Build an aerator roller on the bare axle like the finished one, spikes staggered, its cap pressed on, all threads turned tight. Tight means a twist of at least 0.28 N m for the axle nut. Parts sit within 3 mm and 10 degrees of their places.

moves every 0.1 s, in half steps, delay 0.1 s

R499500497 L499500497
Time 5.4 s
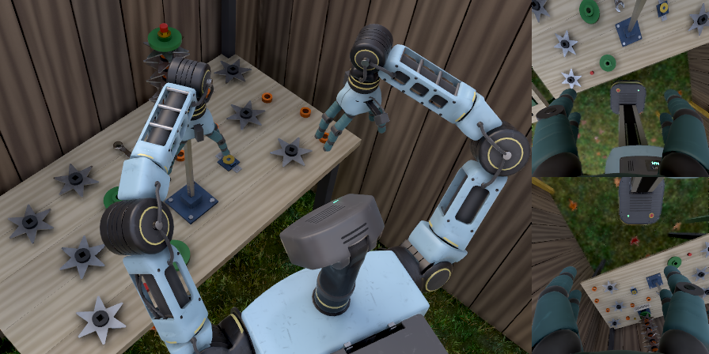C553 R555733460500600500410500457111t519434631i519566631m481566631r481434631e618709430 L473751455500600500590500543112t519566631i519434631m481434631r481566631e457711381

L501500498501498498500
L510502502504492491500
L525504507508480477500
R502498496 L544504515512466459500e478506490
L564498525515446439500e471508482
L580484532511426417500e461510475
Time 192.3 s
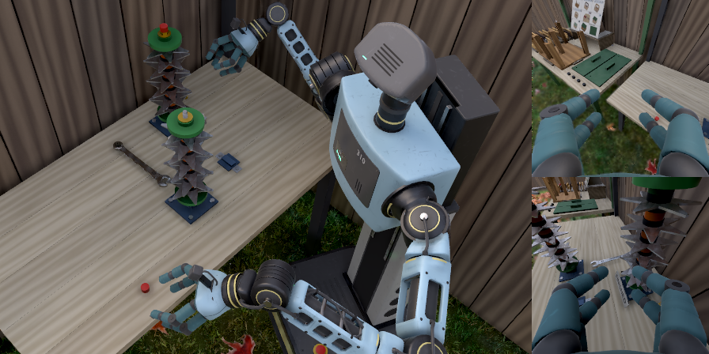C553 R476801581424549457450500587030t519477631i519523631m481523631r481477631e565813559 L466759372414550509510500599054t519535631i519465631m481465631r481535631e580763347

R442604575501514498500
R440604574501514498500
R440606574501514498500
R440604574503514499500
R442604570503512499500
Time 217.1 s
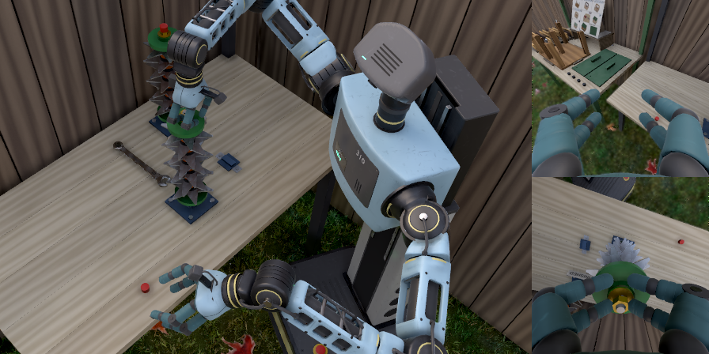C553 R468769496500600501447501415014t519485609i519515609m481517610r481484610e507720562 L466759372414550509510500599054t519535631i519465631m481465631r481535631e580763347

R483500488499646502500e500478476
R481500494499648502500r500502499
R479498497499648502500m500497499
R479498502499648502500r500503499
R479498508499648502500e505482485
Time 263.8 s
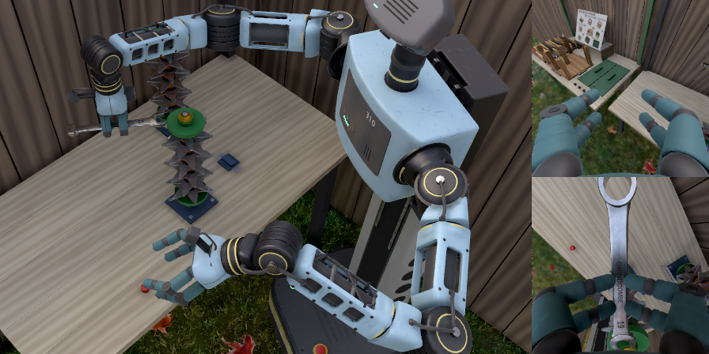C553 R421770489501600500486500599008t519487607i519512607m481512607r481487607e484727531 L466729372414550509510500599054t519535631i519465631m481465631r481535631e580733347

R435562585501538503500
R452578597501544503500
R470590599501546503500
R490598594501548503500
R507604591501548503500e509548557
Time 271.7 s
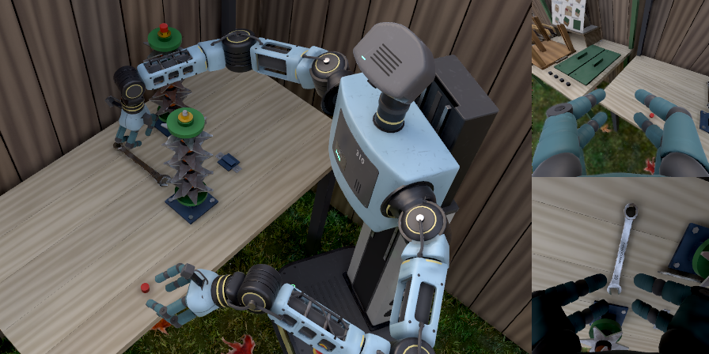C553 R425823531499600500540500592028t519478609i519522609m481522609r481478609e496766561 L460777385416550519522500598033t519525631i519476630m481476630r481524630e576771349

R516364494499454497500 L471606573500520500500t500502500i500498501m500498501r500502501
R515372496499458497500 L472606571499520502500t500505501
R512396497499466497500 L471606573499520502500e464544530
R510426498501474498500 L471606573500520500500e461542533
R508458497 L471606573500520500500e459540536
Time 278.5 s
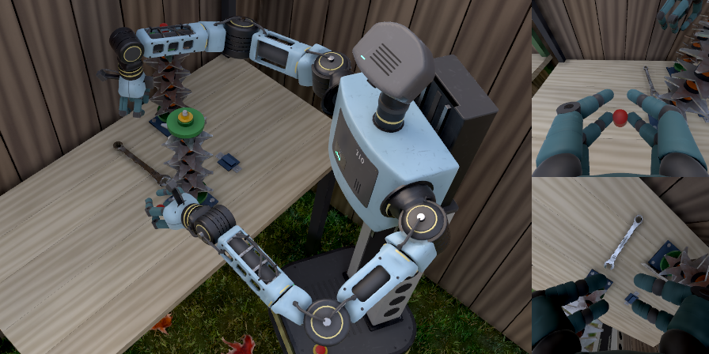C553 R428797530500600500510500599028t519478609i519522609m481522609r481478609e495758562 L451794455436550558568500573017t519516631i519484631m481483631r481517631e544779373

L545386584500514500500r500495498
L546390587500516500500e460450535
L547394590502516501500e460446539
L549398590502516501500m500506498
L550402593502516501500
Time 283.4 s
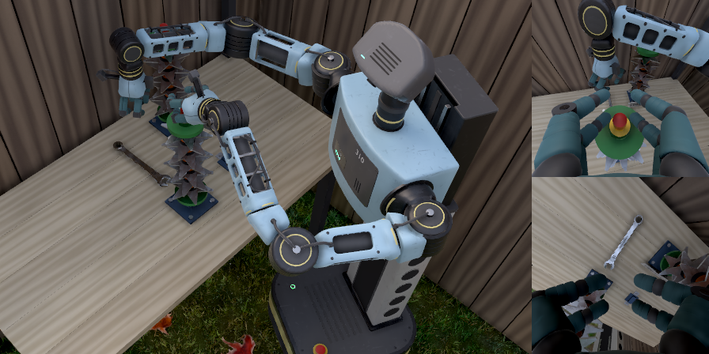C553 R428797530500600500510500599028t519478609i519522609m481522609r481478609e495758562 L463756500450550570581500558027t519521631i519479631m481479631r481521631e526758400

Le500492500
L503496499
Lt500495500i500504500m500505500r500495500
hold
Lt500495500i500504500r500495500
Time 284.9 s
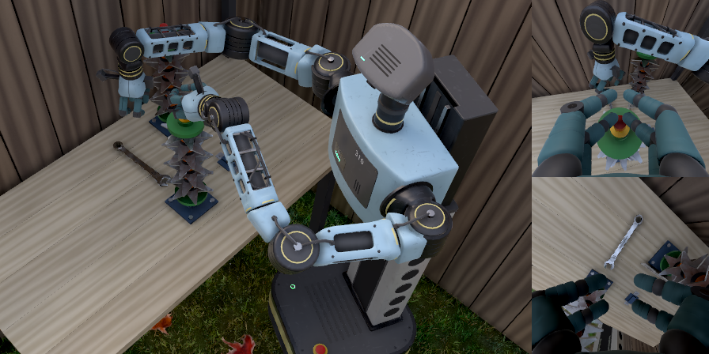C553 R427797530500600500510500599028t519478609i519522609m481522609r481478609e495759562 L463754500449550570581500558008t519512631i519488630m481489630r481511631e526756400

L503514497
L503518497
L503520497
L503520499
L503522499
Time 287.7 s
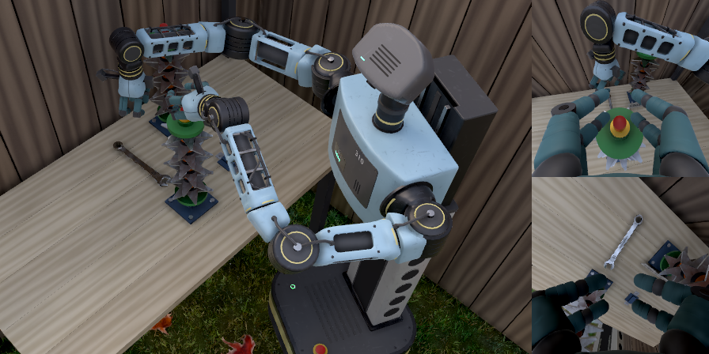C553 R427797530500600500510500599028t519478609i519522609m481522609r481478609e495759562 L463754500449550570581500558028t519522631i519478631m481477632r481523631e526756400

L503526499
L503526497
L503520497
hold
hold
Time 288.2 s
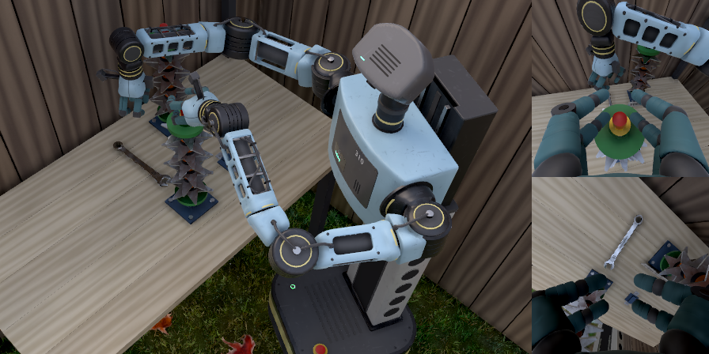C553 R427797530500600500510500599028t519478609i519522609m481522609r481478609e495759562 L463758500449550570581500558028t519522631i519478631m481477632r481522631e526759399

Lt500495500i500505500m500506499r500495500
hold
hold
Lt500498499i500503499m500504499r500496499
Lt500498499i500504499m500505498r500495498
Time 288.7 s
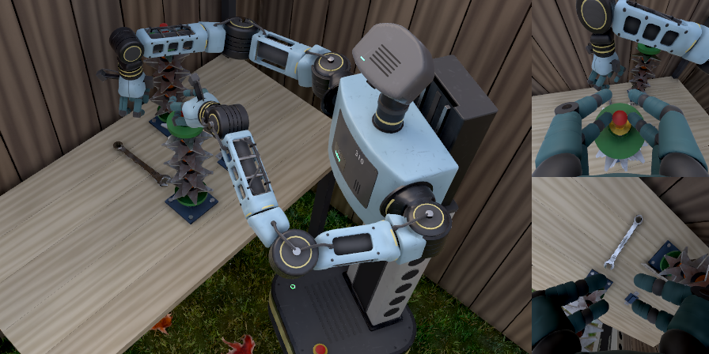C553 R427797530500600500510500599028t519478609i519522609m481522609r481478609e495759562 L463759500449550570581500558019t519517631i519482631m481482631r481518631e526759399

Lt500499500i500501500m500502500r500499500
Lt500500501r500499500
L504496500i500499501
L503494499
L503492499m500503500
L503490499
Lr500498499
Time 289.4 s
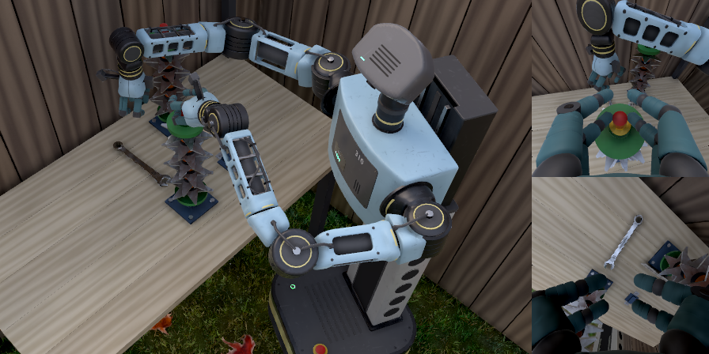C553 R427797530500600500510500599028t519478609i519522609m481522609r481478609e495759562 L463758500449550570581500558017t519516631i519483631m481482632r481518631e526759399

Lm500504499
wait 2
Lt500510500i500491500m500494499r500508500
Lm500492499r500510500
Lm500491498
Lm500495500r500504500
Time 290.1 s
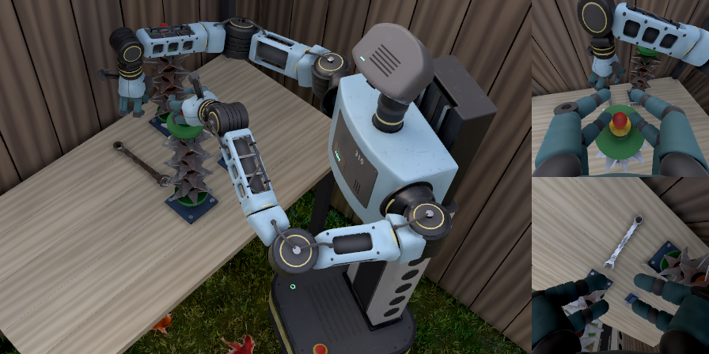C553 R427797530500600500510500599028t519478609i519522609m481522609r481478609e495759562 L463757500449550570581500558029t519523631i519478631m481479631r481522631e526759399

Lm500498500
hold
L508496493
L517490481
L531482461
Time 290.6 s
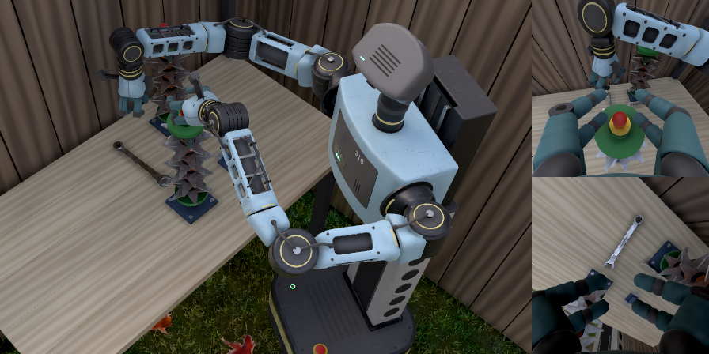C553 R427797530500600500510500599028t519478609i519522609m481522609r481478609e495759562 L463757499449550570581500558036t519526631i519474631m481474631r481526631e526759399

L549472437
L563464415e527500422
L571462403e536500411
L568466410e537498418
L554476430e530500439
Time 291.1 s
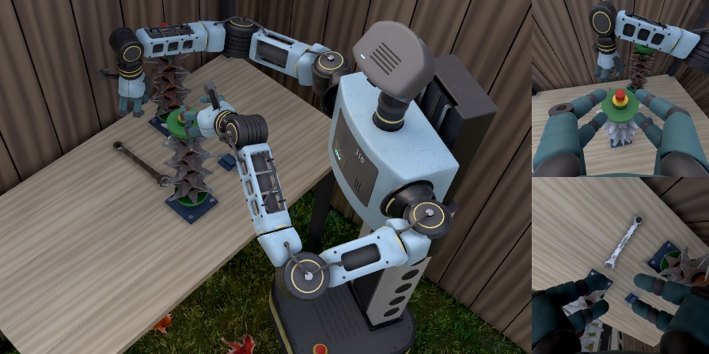C553 R427797530500600500510500599028t519478609i519522609m481522609r481478609e495758562 L473751485449550570581500559036t519526631i519474631m481474631r481526631e530759387

L536484455e519500463
Re497502497 Le511498481
hold
hold
hold
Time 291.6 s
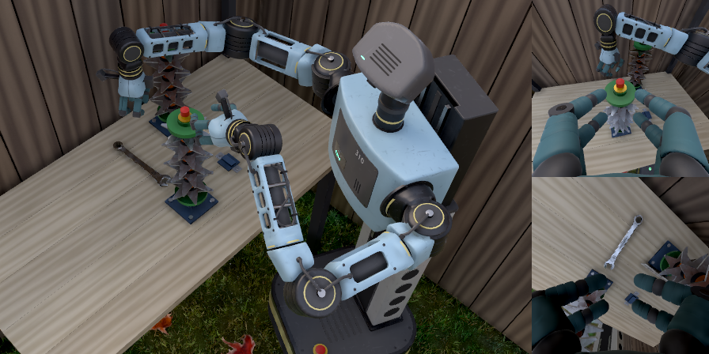C553 R427797530500600500510500599028t519478609i519522609m481522609r481478609e495758562 L479749478449550570581500558036t519526631i519474631m481474631r481526631e535758378

L503500497
hold
hold
hold
hold
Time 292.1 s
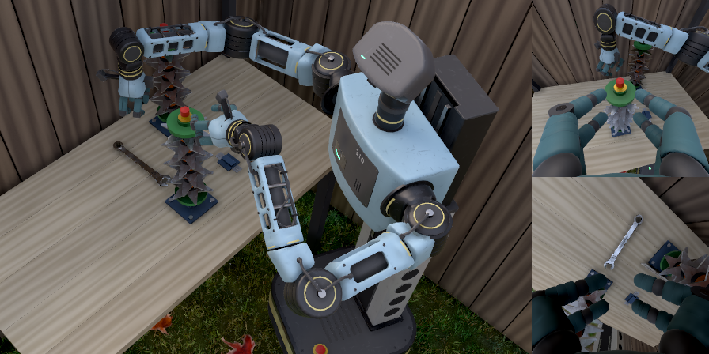C553 R427797530500600500510500599028t519478609i519522609m481522609r481478609e495758562 L479749477449550570581500558036t519526631i519474631m481474631r481526631e535758378

hold
hold
hold
hold
hold
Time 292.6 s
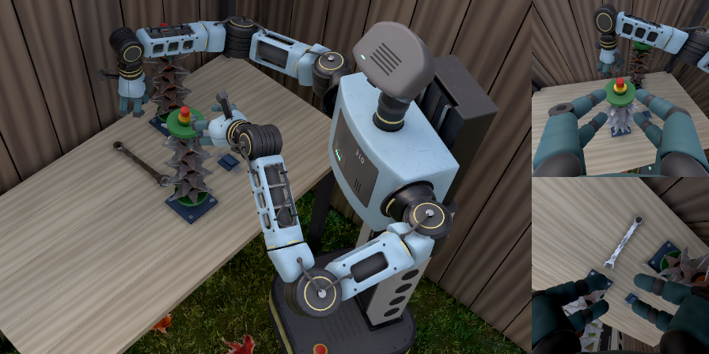C553 R427797530500600500510500599028t519478609i519522609m481522609r481478609e495758562 L479749477449550570581500558036t519526631i519474631m481474631r481526631e535758378

done
